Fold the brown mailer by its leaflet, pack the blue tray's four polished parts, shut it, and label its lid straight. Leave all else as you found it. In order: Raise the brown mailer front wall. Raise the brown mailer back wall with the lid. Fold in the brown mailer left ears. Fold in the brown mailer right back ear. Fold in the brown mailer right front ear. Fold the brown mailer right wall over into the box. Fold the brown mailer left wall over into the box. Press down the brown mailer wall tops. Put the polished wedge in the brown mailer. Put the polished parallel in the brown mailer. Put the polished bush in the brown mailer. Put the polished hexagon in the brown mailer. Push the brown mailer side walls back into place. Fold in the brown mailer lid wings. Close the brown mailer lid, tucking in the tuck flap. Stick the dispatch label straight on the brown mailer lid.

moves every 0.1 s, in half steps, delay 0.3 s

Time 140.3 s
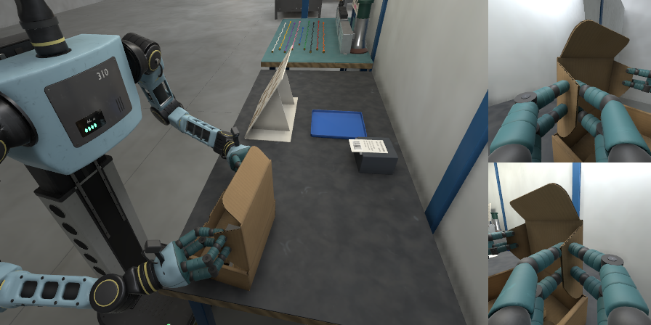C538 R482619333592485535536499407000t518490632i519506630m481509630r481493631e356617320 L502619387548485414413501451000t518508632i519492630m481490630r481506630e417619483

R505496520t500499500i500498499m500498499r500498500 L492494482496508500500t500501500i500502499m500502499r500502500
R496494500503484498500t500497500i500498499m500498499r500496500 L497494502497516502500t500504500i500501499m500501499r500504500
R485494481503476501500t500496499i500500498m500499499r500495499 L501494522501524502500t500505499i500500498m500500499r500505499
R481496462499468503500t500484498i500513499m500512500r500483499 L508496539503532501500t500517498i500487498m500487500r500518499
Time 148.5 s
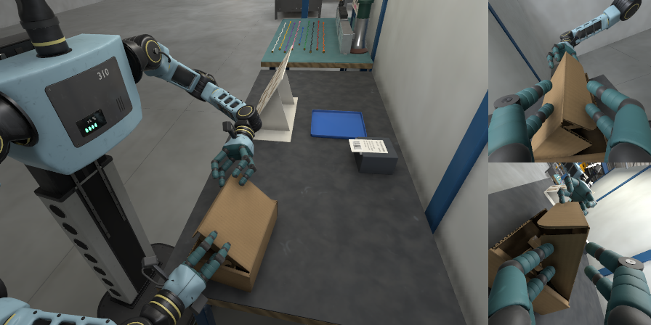C538 R475628335548507587551417479041t518472632i519529631m481529631r481471631e375612300 L484618382474525407412533533044t518530631i519469631m481469631r481531631e452601495

R515470420506494543500t500498500 L489544501494500485500
R523460423501486564500t500506500i500495500m500494500r500505500 L486548503493500479500r500496499
R524456452499482583500 L484548504493500479500m500502500
R519460489494480595500i500495500m500494500r500505500 L484544504494498481500m500502499
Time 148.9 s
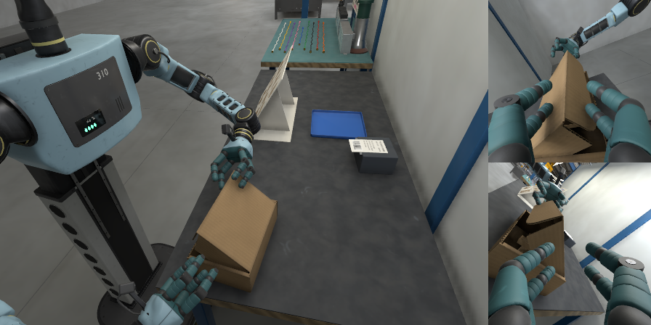C538 R471626321559493580549424457040t519473632i519529631m481529631r481471631e369611301 L483621382475525406412534532044t518530631i519469631m481468632r481531631e451602495

R514464522491478602500t500506500i500495500m500494500r500505500 L484540504494498485500
R511470540488478601500t500506500i500495500m500494500r500505500 L487534505497500495500m500503499r500494500
R510474538487482587500t500506500i500495500m500494500r500505500 L487522505507500526500m500504499
R506482531488488569500t500506500i500495500m500494500r500505500 L487512505520500555500m500505499r500493500
